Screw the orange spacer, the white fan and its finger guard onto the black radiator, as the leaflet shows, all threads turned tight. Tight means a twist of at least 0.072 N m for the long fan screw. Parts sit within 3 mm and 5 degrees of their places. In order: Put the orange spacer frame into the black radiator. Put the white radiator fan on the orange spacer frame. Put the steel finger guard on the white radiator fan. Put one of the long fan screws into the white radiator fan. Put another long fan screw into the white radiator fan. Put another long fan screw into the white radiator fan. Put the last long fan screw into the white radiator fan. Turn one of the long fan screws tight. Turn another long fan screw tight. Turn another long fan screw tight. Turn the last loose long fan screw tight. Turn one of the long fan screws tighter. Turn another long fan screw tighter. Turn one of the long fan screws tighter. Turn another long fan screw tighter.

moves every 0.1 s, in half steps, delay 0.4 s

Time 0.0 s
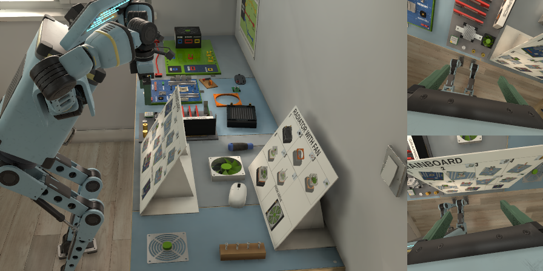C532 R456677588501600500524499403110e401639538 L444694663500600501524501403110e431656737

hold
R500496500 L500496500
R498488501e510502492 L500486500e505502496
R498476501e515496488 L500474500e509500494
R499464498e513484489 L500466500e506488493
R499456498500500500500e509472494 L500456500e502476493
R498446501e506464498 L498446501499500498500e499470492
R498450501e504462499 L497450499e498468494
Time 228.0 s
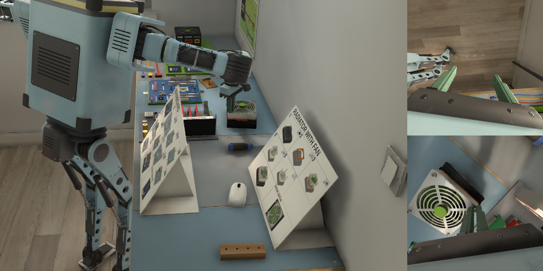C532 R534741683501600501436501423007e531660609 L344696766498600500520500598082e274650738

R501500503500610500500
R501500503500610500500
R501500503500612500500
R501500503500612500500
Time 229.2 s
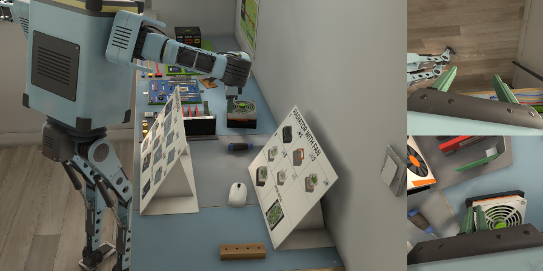C532 R534741683501600501507499600007e530663609 L344696766498600500520500598082e274650738

R503500499500602500500
R503500499500564500500
hold
R503500499500504500500
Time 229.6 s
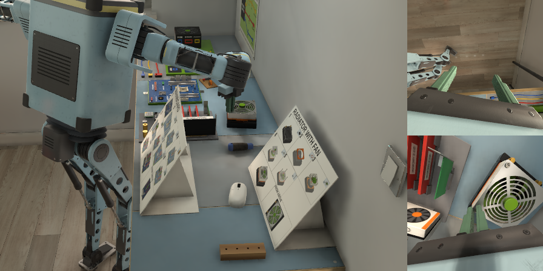C532 R534741684501600501579499562007e530664608 L344696766498600500520500598082e274650738

hold
hold
R503500499498452499510
R503500499498406499506
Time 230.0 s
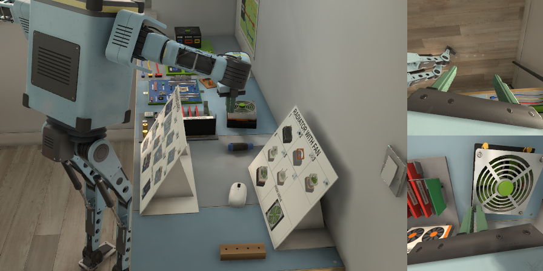C532 R534741684501600501596499527007e530664608 L344696766498600500520500598082e274650738

R500502500500390500500e501492503
R498500499501390498500
R500498500501390498500
R498502499500390500500
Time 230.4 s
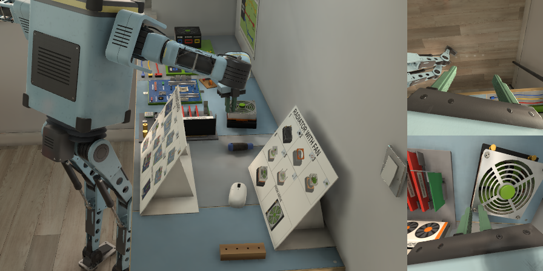C532 R534741683501600501587499549017e530664608 L344696766498600500520500598082e274650738

R499500502500390500500
R500500500500388500500e503492503
R500500500500388500500
R500500500501390498500
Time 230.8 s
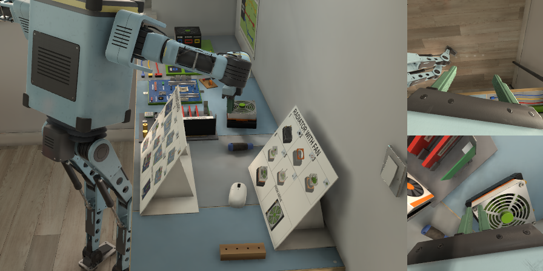C532 R534741683501600501522499597013e530663608 L344696766498600500520500598082e274650738

R500500500501390498500
R500500500500390500500
R500500500500390500500
R500500500500390500500e501490503
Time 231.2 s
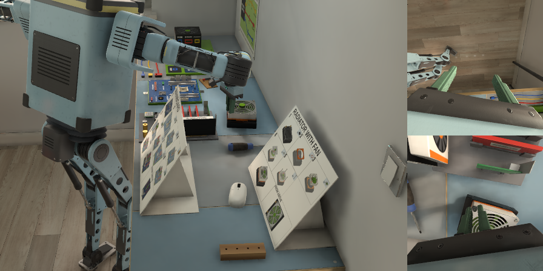C532 R534741684501600501442500582013e531662609 L344696766498600500520500598082e274650738

R500500500500390500500
R502500501500390500500
R500502500500390500500
R500500500500390500500
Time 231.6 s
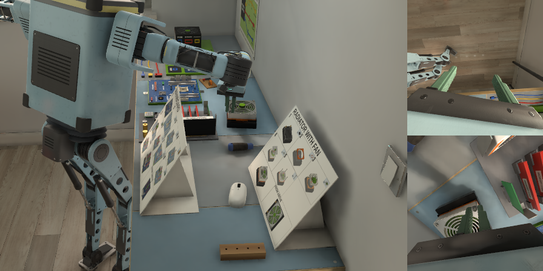C532 R534741683501600501401501512013e531662609 L344696766498600500520500598082e274650738

R500498500501388498500
R500500500501388498500e502492501
R500500500500390500500
R500500500500390500500
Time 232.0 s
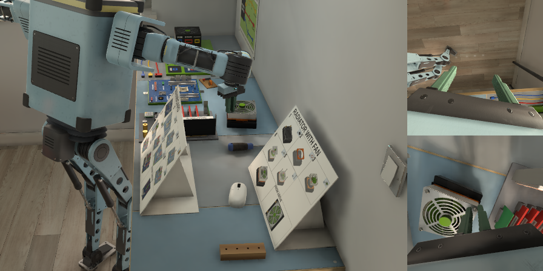C532 R534741684501600501425501434013e531661610 L344696766498600500520500598082e274650738

R500500500500390500500
R500500500500390500500
R500500500500390500500e503492503
R500500500501390498500
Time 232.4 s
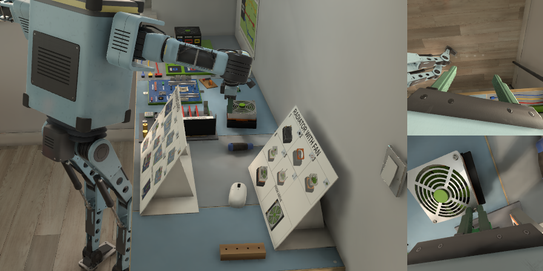C532 R534741683501600501499501400013e531660610 L344696766498600500520500598082e274650738

R500498500501390498500
R500498500500396500500
R500500500500436500500
R500502500500478500500
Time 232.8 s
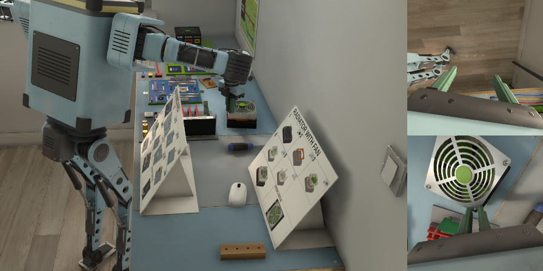C532 R534741683501600501573500432013e531659610 L344696766498600500520500598082e274650738

hold
R500500500
R500500500500508500486
R500500500500546500500
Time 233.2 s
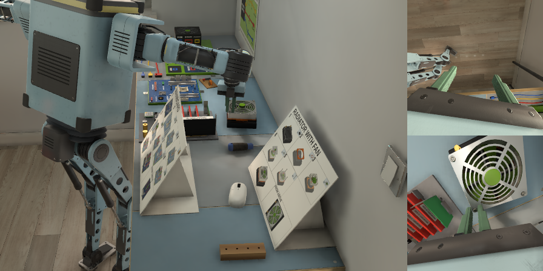C532 R534741683501600501599499485013e532659610 L344696766498600500520500598082e274650738

R500500500500588500500
R500500500500608500500e499498502
R500500500499610502500
R500500500499610502500
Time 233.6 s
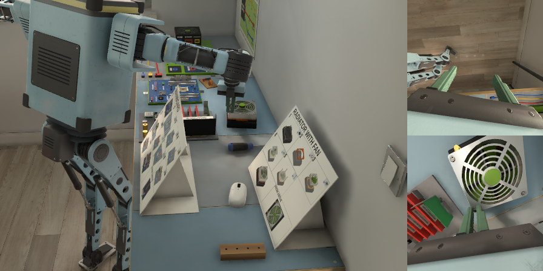C532 R534741683501600501598499479008e532659610 L344696766498600500520500598082e274650738

R500500500500610500500
R499500502500610500500
R499500502500612500500
R499500502502612501500e500500500
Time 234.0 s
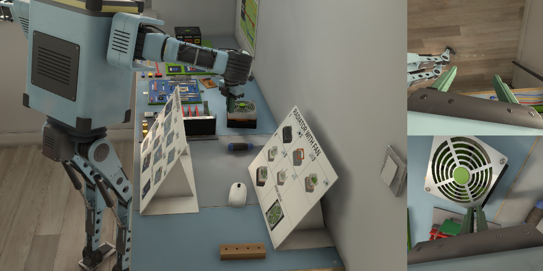C532 R534741683501600501553500415008e531659610 L344696766498600500520500598082e274650738

R499500502502610501500
R499500502502610501500
R499500502500610500500
R499500502499610502500
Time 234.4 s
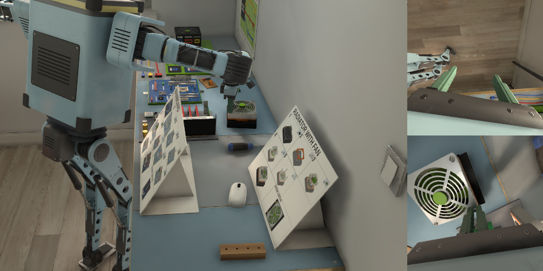C532 R534741683501600500472501404007e531660610 L344696766498600500520500598082e274650738

R499500502502610501500
R501500503502610501500e500498500
R501500503500610500500
R501500503500612500500
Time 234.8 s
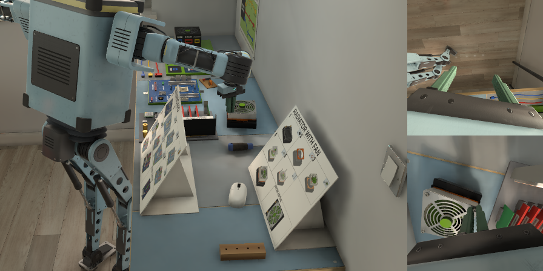C532 R534741683501600500410501456007e531661609 L344696766498600500520500598082e274650738

R501500503500612500500
R501500503500610500500
R501500503500610500500
R502500501500610500500e500500500
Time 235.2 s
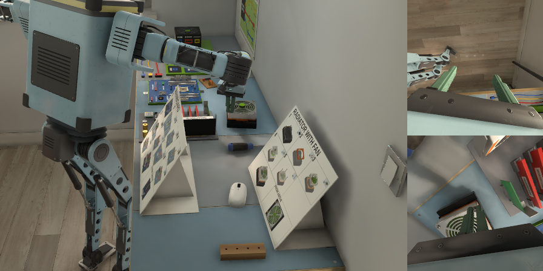C532 R534741683501600500407501537007e531661609 L344696766498600500520500598082e274650738

R502500501500610500500
R502500501500610500500
R502500501500610500500
R502500501500612500500
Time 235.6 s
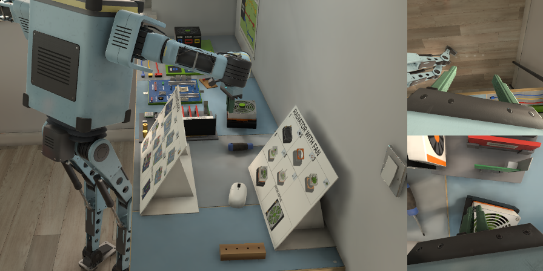C532 R534741683501600500466500594007e530663609 L344696766498600500520500598082e274650738

R502500501500612500500e500500500
R502500501500610500500
R502500501500602500500
R502500501500564500500
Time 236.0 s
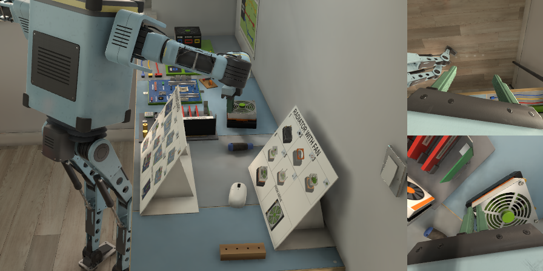C532 R534741683501600501547499588007e530664609 L344696766498600500520500598082e274650738

R502500501500522500500
R502500501500504500500
hold
R502500501500492500510
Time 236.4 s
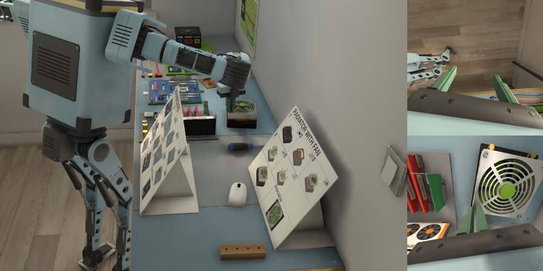C532 R534741684501600501595499531007e530664608 L344696766498600500520500598082e274650738

R502500501500452500506
R500500500500410500500
R498500499500392500500
R498500499500390500500e504490501
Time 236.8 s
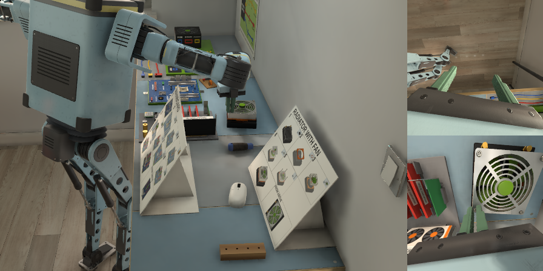C532 R534741684501600501596499527008e530664608 L344696766498600500520500598082e274650738

R500500500501390498500
R500500500501390498500
R500500500501390498500
R500500500500390500500
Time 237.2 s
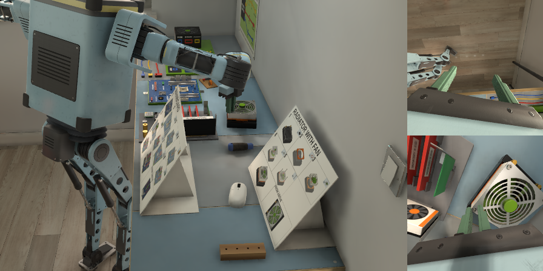C532 R534741684501600501560499580013e530664608 L344696766498600500520500598082e274650738

R500500500500390500500
R500500500500390500500e502490501
R500500500501390498500
R500500500501390498500
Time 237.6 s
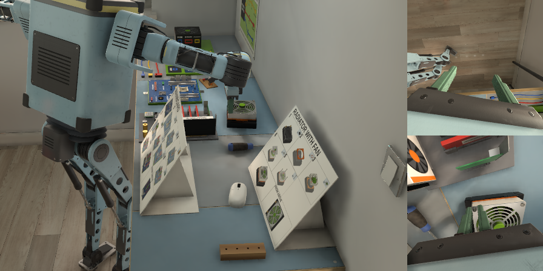C532 R534741684501600501481499598013e530663609 L344696766498600500520500598082e274650738

R501502498500388500500
R500500500500388500500
R500498500500390500500
R500500500501390498500e503490503
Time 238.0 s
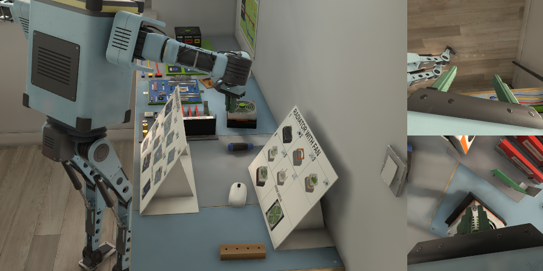C532 R534741684501600501414500551013e531662609 L344696766498600500520500598082e274650738

R500500500501390498500
R500500500500390500500
R500500500500390500500
R500500500500390500500
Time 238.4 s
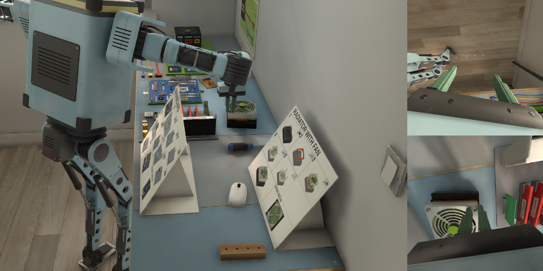C532 R534741684501600501402501480013e531662609 L344696766498600500520500598082e274650738

R500500500500390500500
R500500500500396500500
R500500500501436498500e501492503
R500500500501478498500
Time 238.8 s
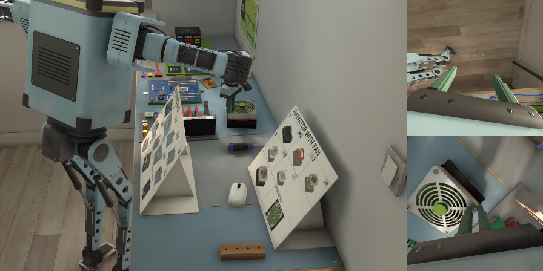C532 R534741684501600501458501409013e531660610 L344696766498600500520500598082e274650738

hold
hold
R500500500499548502487
R500500500499594502500
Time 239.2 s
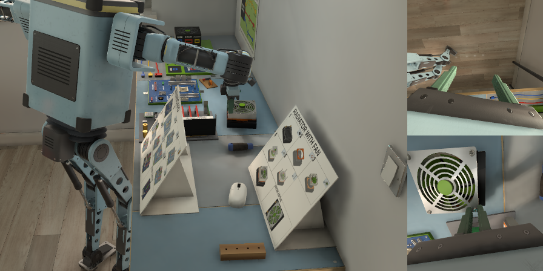C532 R534741684501600501516501401013e531660610 L344696766498600500520500598082e274650738

R500500500500608500500
R500500500500610500500
R500500500500610500500
R500500500500610500500e499500502
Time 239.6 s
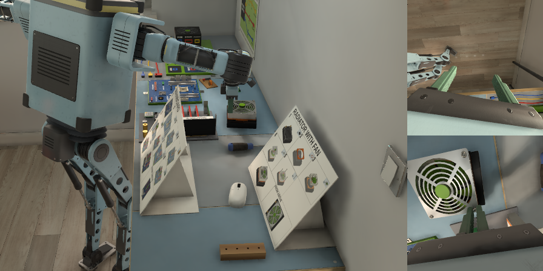C532 R534741683501600501492501400008e531660610 L344696766498600500520500598082e274650738

R499500502499610502500
R499500502499606502500
R501500503500580500500
R502500501500552500500
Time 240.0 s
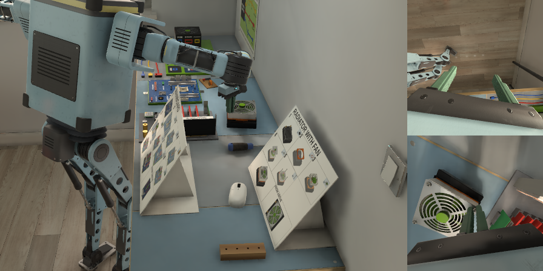C532 R534741683501600501421502438007e531661609 L344696766498600500520500598082e274650738

R502500501500540500500
R502500501501536498500
R502500501501536498500
R502500501500542500500
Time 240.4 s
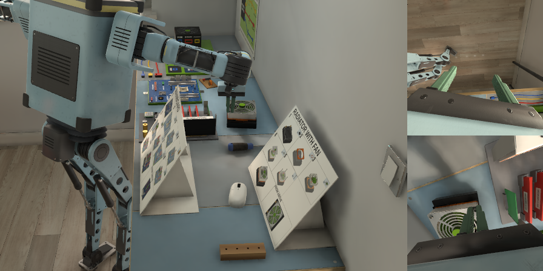C532 R534741683501600500400501501007e531661609 L344696766498600500520500598082e274650738

R502500501500568500500e502496501
R502500501500594500500
R502500501500606500500
R502500501500610500500
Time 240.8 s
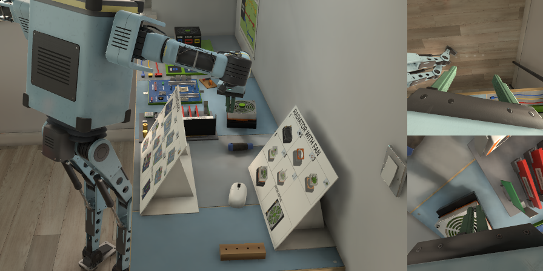C532 R534741683501600501405501530007e531662609 L344696766498600500520500598082e274650738

R502500501500612500500
R502500501500612500500
R502500501500610500500e500500500
R500500500500490500500
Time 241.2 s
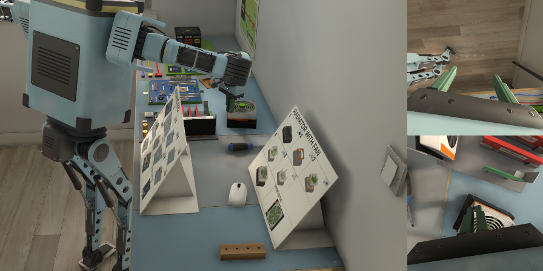C532 R534741683501600501447500585007e531662609 L344696766498600500520500598082e274650738

hold
hold
hold
hold
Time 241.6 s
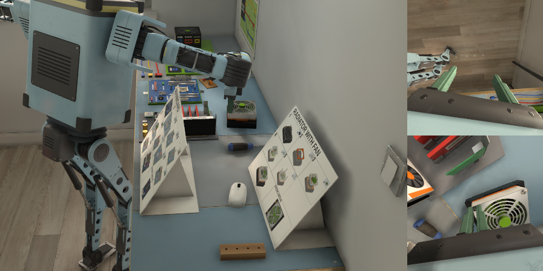C532 R534741683501600501517499599008e530663609 L344696766498600500520500598082e274650738

R500500500500454500510
R500500500500408500506
R500500500500392500500
R500500500500390500500
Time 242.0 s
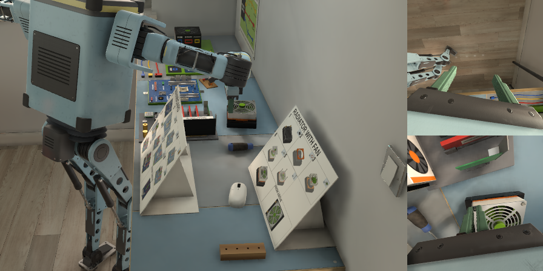C532 R534741683501600501492499600008e530663609 L344696766498600500520500598082e274650738

R500500500502388501500
R498500499502388501500
R498500499501390498500
R500500500501390498500e503492503
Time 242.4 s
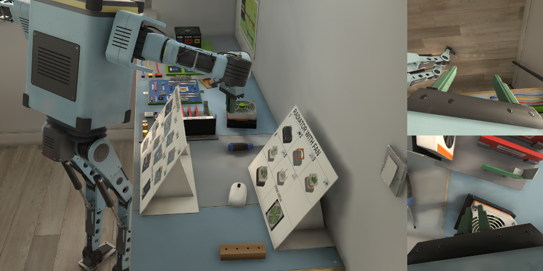C532 R534741683501600500434500575014e531663609 L344696766498600500520500598082e274650738

R502502501500390500500
R502502501500390500500
R500502500500390500500
R498504499500398500500
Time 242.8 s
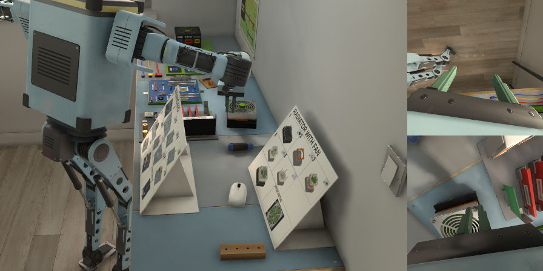C532 R534741683501600501400501500014e531663609 L344696766498600500520500598082e274650738

R498504499500436500500
R499504502502476501500
hold
hold
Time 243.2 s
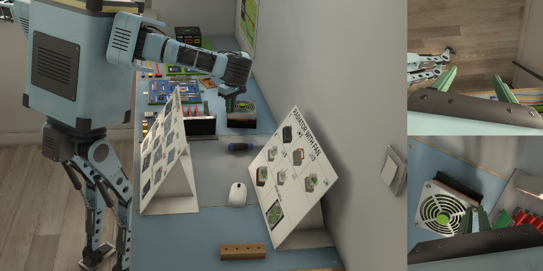C532 R534741683501600500432501427014e531662609 L344696766498600500520500598082e274650738

R500504500500548500486
R500504500499594502500e501498504
R499504502499612502500
R499504502500614500500
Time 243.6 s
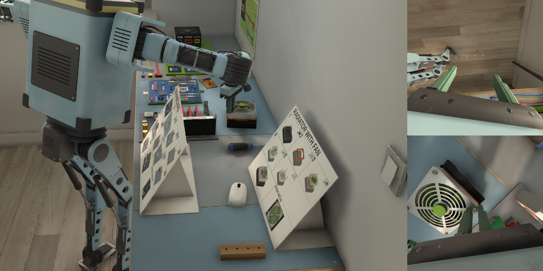C532 R534741683501600501448501415014e531662609 L344696766498600500520500598082e274650738

R499504502500614500500
R502504501499612502500
R502504501499612502500
R500504500500614500500
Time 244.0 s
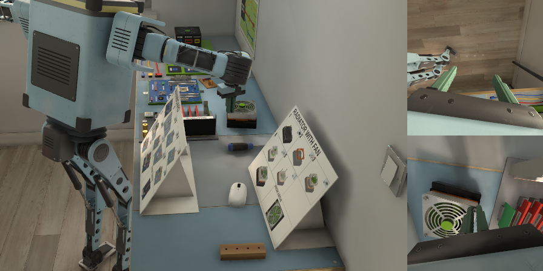C532 R534741683501600501407501464008e531661609 L344696766498600500520500598082e274650738

R501504498500614500500e500500500
R501504498499606502500
R500504500499566502500
R500504500500524500500
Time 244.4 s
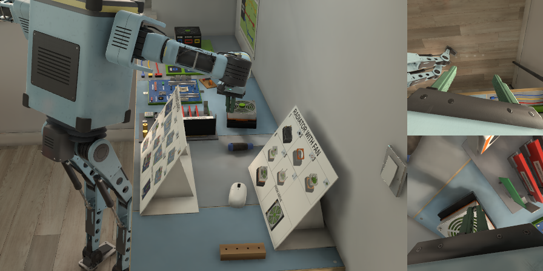C532 R534741684501600501411500545008e531663609 L344696766498600500520500598082e274650738

R498504499500506500500
hold
hold
R500500500500500500500
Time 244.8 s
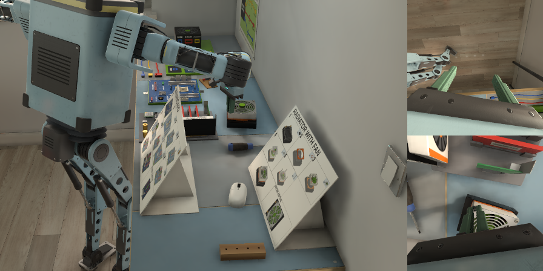C532 R534741684501600501451499587008e531663609 L344696766498600500520500598082e274650738

hold
hold
hold
R500500500500500500510
R500500500500500500506
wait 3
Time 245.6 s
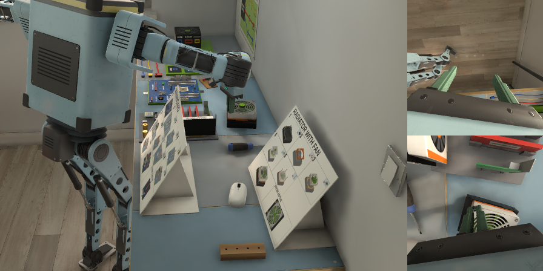C532 R534741684501600501452499588008e530663609 L344696766498600500520500598082e274650738

hold
R500502500499548502486
R500504500499594502500
R498504499500610500500
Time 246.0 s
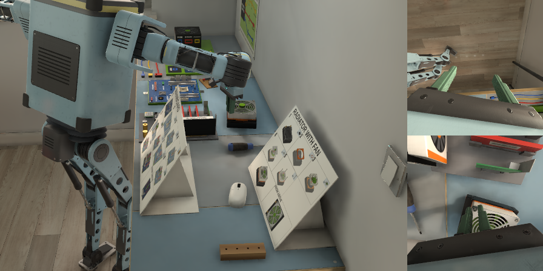C532 R534741684501600501452499588014e530663609 L344696766498600500520500598082e274650738

R498504499500610500500
R497504501499610502500
R497504501499612502500e501502503
R497504501499612502500
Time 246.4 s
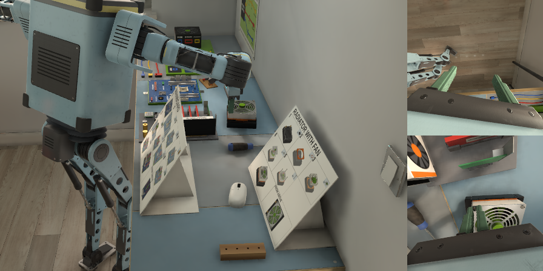C532 R534741684501600501495499600008e530664609 L344696766498600500520500598082e274650738

R499504502501604503500
R499504502500564500500
R501504503500524500500
hold
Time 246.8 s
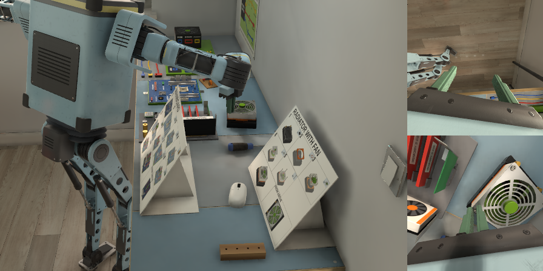C532 R534741683501600501571499571008e530665608 L344696766498600500520500598082e274650738

hold
R500500500500500500500
hold
hold
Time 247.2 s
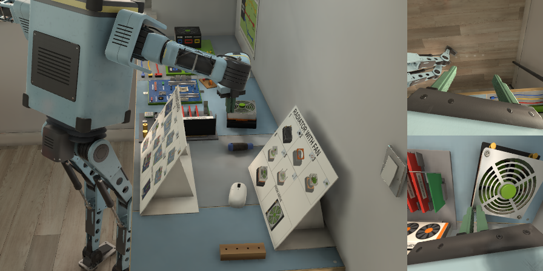C532 R534741683501600500593499538008e530665608 L344696766498600500520500598082e274650738

hold
R502500501500500500518
hold
hold
hold
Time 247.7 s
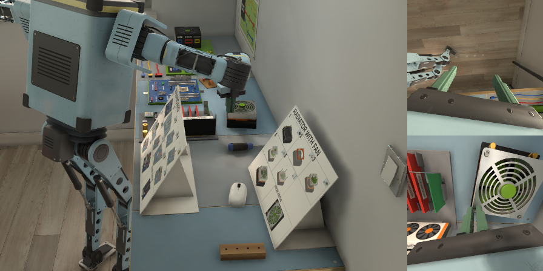C532 R534741683501600500593499537008e530665608 L344696766498600500520500598082e274650738

R498500499500496500500
R500500500500462500500
R500498500500420500500
R501490503502400501500
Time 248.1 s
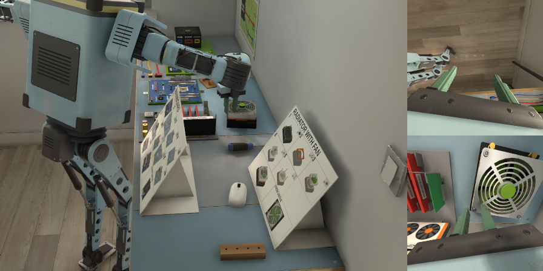C532 R534741683501600500593499537026e530665608 L344696766498600500520500598082e274650738

R501482503500394500500
R508482507500392500500
R517486517500394500500e505490515
R524492523500394500500
